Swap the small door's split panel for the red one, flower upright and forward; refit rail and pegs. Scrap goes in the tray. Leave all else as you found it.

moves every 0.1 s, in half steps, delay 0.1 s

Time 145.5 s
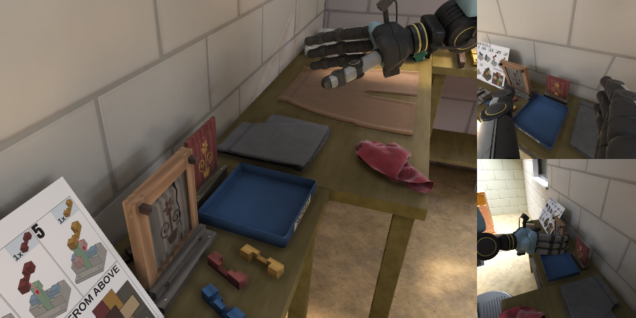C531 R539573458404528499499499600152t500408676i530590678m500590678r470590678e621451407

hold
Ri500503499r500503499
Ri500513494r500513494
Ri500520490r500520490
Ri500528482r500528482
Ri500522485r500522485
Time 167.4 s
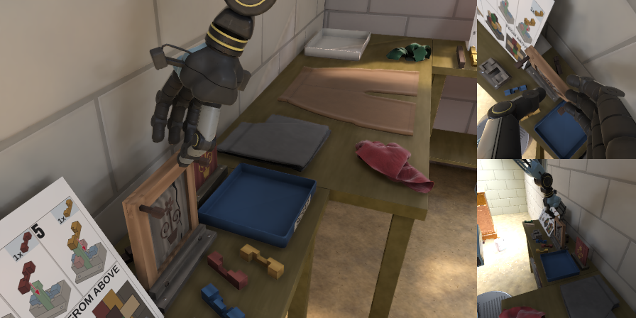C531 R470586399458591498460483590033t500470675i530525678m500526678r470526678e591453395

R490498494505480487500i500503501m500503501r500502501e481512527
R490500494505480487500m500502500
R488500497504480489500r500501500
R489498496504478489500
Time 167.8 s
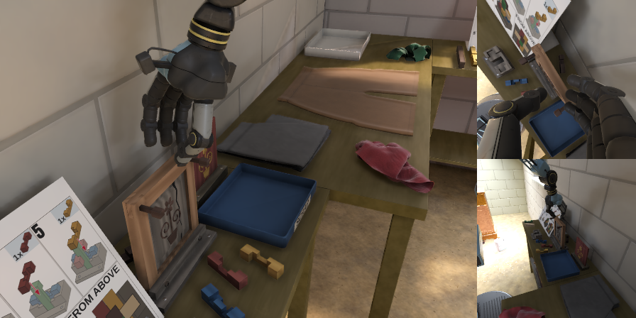C531 R467586398468595496443484581035t500470675i530528678m500528678r470528678e585456401

R489498496504478489500
R489500496505480487500
R489500496505480487500
R490500494504480489500
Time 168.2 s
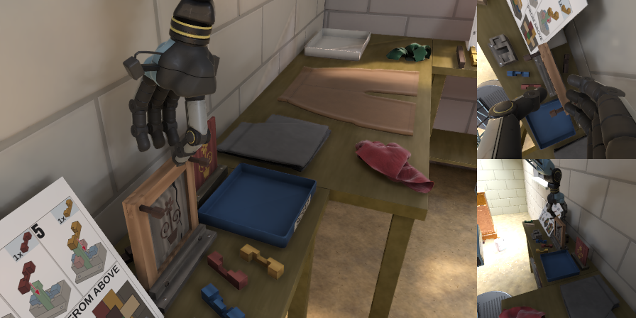C531 R465586397476597495431487571035t500470675i530528678m500528678r470528678e581458404

R490498494504480489500
R489498496505480487500
R487500495505480487500
R489504496504480489500
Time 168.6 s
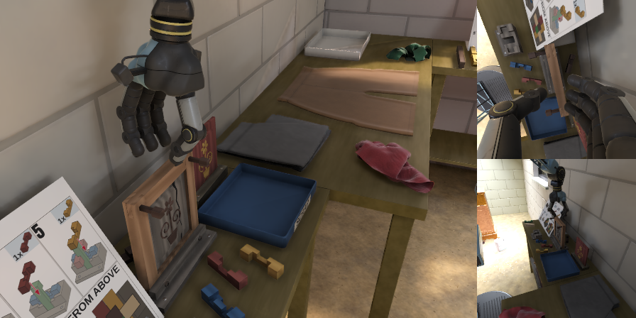C531 R463586396487599496419492558035t500470675i530528678m500528678r470528678e573463408

R491508496504478489500
R490512498505478487500
R491518501506480490500
R493520501504484491500
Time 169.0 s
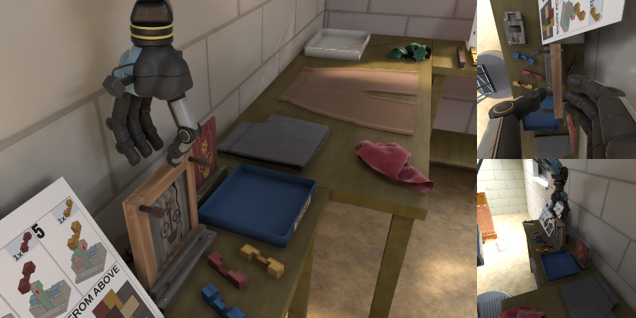C531 R461588395495600498411497545035t500470675i530528678m500528678r470528678e568466409

R497514501503488493500
R497510501502492494500
hold
hold
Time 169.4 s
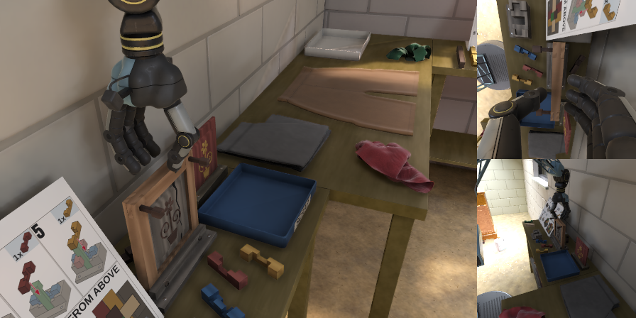C531 R460591396501600500408501538035t500470675i530528678m500528678r470528678e563470411

hold
R500512500
R500524500
R500532500
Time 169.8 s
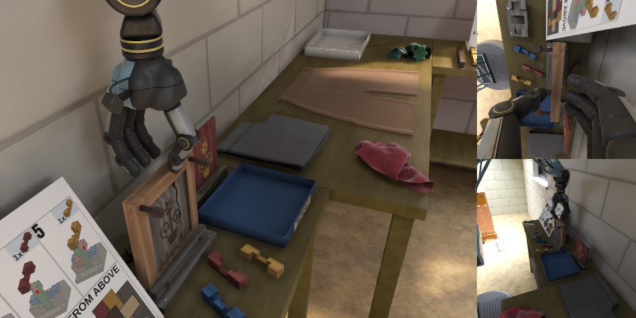C531 R460593395500600500407501538035t500470675i530528678m500528678r470528678e562471411

R499530502t500501500i500497499m500499500r500498500e489512511
R499528502t500504500i500494499m500496500r500495500e489510511
R499524502e491508505
R501516498t500504500i500495500m500496500r500495500e495504502
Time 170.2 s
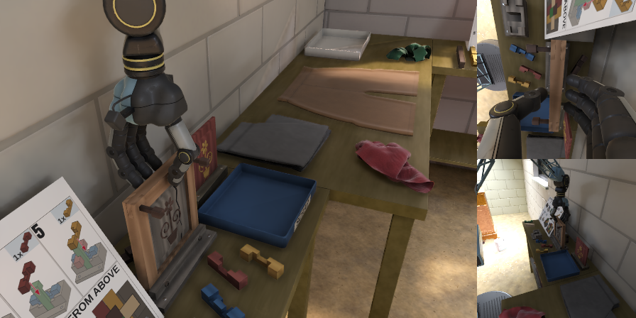C531 R460599396500600500408501538032t500472675i530525678m500526678r470525678e560473413

Rt500504500i500496500m500496500r500495500e500502500
Rt500504500i500496500m500496500r500495500
Rt500504500i500496500m500496500r500495500
Rt500504500i500496500m500496500r500495500
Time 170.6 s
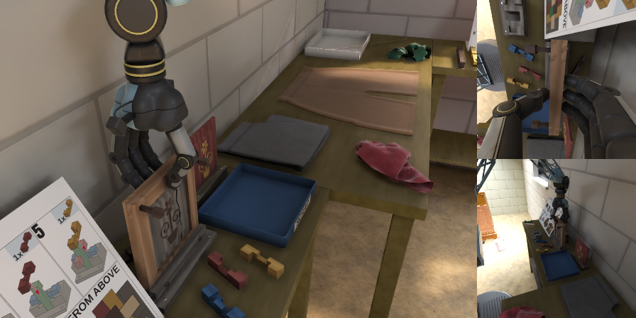C531 R460600396500600500408500538021t500476676i530520678m500521678r470520678e559473413

Rt500499500i500501500m500496500r500500499
Rm500496500r500501499
R500500500t500504499i500497500m500499500r500496499
Rt500514495i500492498m500495498r500491498
Rt500522491i500488496m500490496r500487496
R500498500t500524490i500488495m500489495r500487495
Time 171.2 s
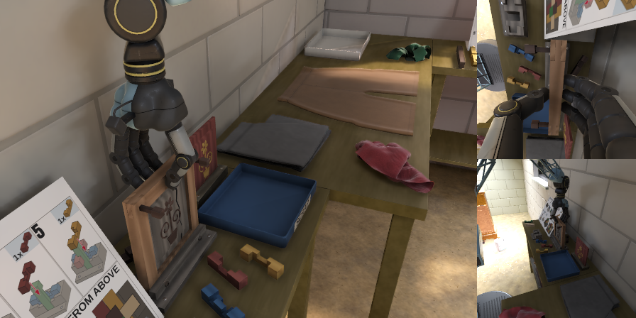C531 R460600396500600500408500538018t500477675i530518678m500519678r470518678e559473413

R500488500r500487495
R500476500i500488496m500489496
R500468500
R500464500
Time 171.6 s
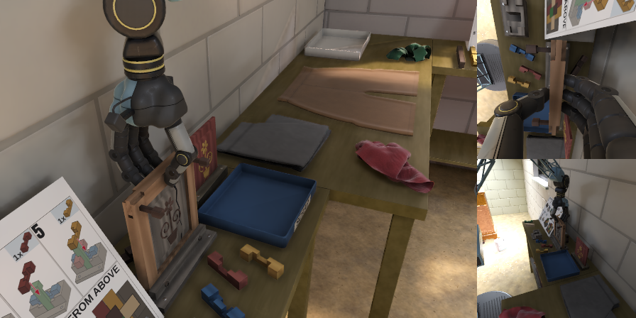C531 R460597396500600500408501538017t500478675i530518678m500518678r470518678e560472412

R500464500
R500458500
R500462500
R500472500
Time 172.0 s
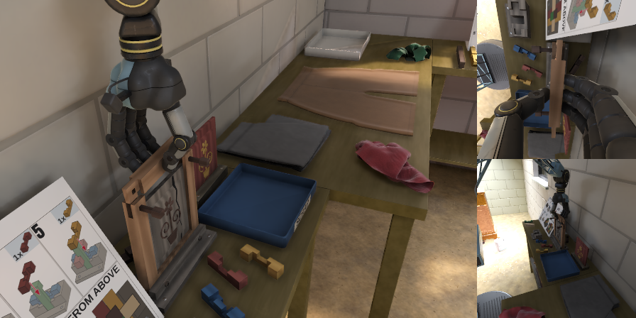C531 R460589395500600500408500538017t500478675i530518678m500518678r470518678e563470410

R502488501500500500500
R500500500
R500506500
hold
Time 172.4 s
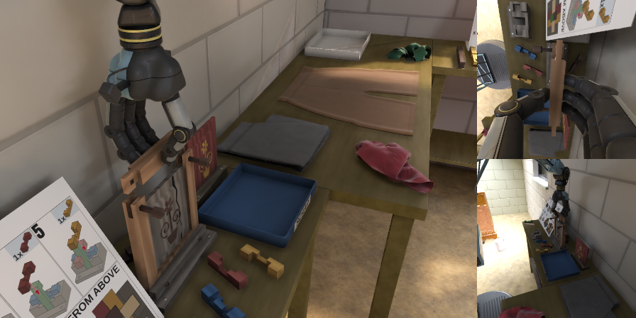C531 R460588396500600500408500538017t500478675i530518678m500518678r470518678e564469410

hold
hold
R509484506498498506500e522488509
R519472516496492509500
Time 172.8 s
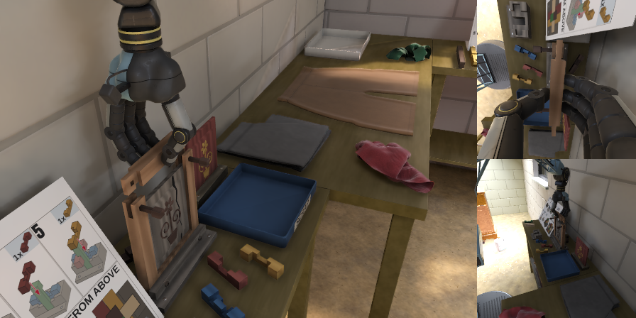C531 R460588396500600500407500538017t500478675i530518678m500518678r470518678e563469410

R547478538497486507500
R569496554499480502500
R581502565500476500500
R584502569498474499500
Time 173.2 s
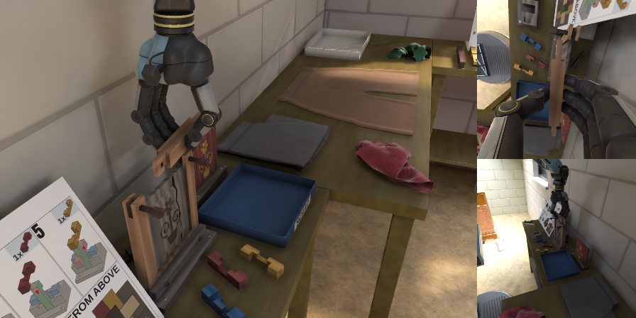C531 R471585405496600498404496526017t500478675i530518678m500518678r470518678e575464412

R584502569498474499500e571482518
R584504569501474498500e568484514
R584508569501474498500
R581518567500474500500
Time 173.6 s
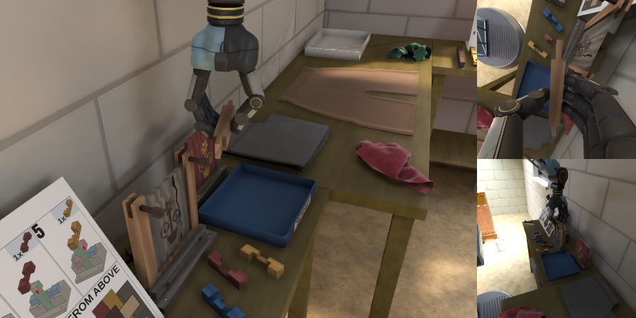C531 R490586420496600497400496506017t500478675i530518678m500518678r470518678e591459415

R577534566500476500500
R573548560501478498500
R567564553501480498500
R561574551501482498500e515520547
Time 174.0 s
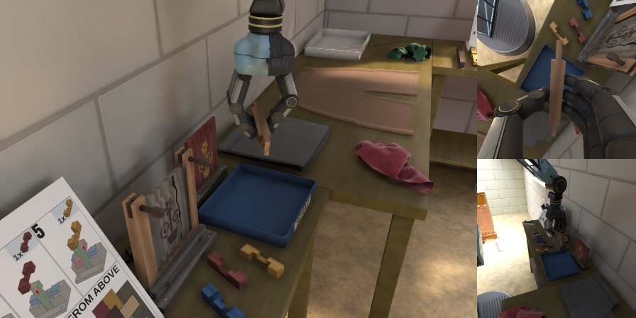C531 R507594433496600497401496488017t500478675i530518678m500518678r470518678e601458418

R559578547501482498500
R557578547500482500500
R557578545500484500500
R557578545500484500500t500521491i500487495
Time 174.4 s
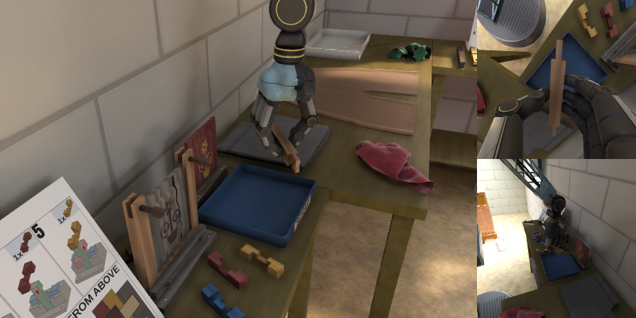C531 R521614445497600495404496474017t500478675i530518678m500518678r470518678e605464432

R547582538502486501500
R534582527503490499500e486536550
R518566514503494499500
R507544505
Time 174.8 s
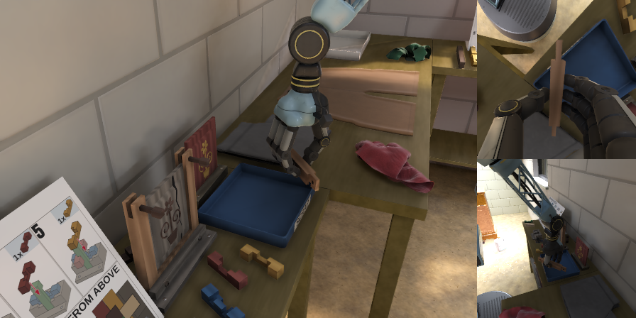C531 R529631451498600495406496466017t500478675i530518678m500518678r470518678e603472443

R502520501
R500506500500500500500
hold
hold
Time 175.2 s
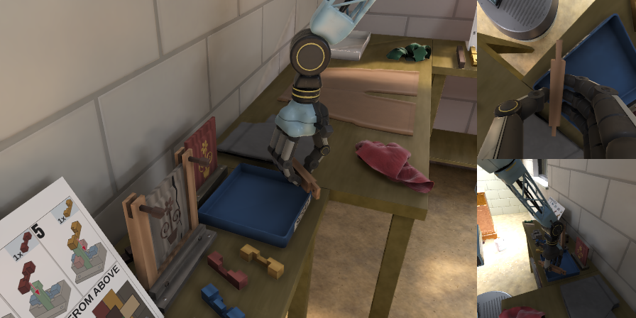C531 R529634451498600496406496465017t500478675i530518678m500518678r470518678e601473444

hold
hold
R502508501
R504518501
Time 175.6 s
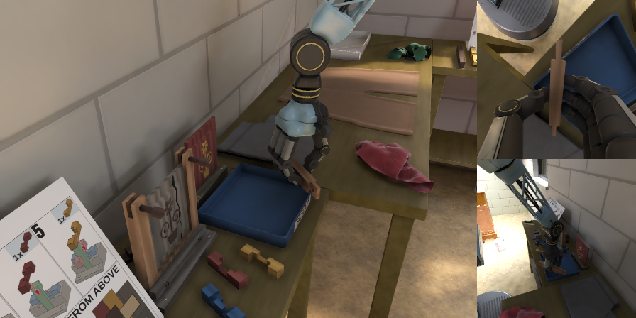C531 R529634451498600496406496465017t500478675i530518678m500518678r470518678e601474445

R504522501
R503520503
R504518501
R502516501
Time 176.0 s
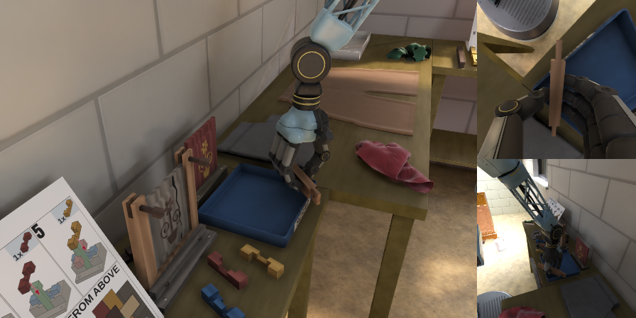C531 R530638452498600496406496465017t500478675i530518678m500518678r470518678e599475446

R500508500
hold
hold
R500500500
Rt500516494i500490496m500492497r500490497
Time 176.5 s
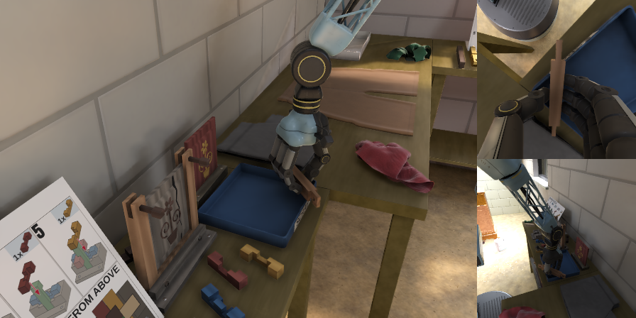C531 R530640452498600496406496465017t500478675i530518678m500518678r470518678e598476447

Rt500506498i500497499m500497499r500496499
Rt500499500i500501500m500501500r500501500
hold
Rt500499500i500501500m500501500
Ri500501500m500501500r500501500
Rt500497500i500503500m500503500r500503500
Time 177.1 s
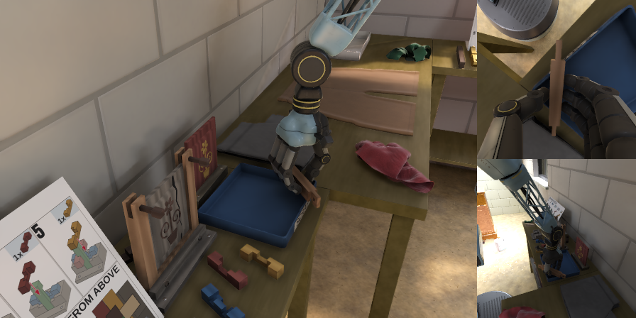C531 R530640452498600496406496465021t500476676i530520678m500520678r470520678e598477447

Rt500494500i500507500m500506500r500507500
Ri500506500
Rt500497500i500504500
R500496500
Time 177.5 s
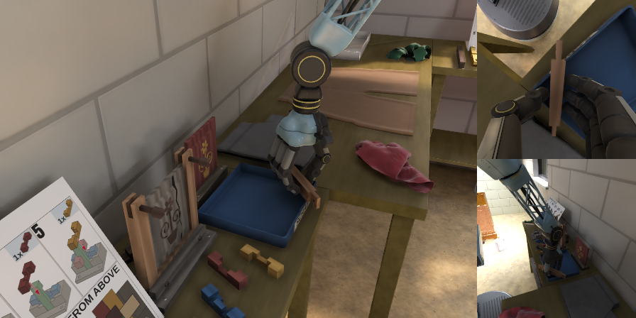C531 R530640452498600496406496465031t500471676i530526678m500525678r470526678e598477447

R500480500t500501500
R500462500
R495444496498502499500
R488432493496504500500
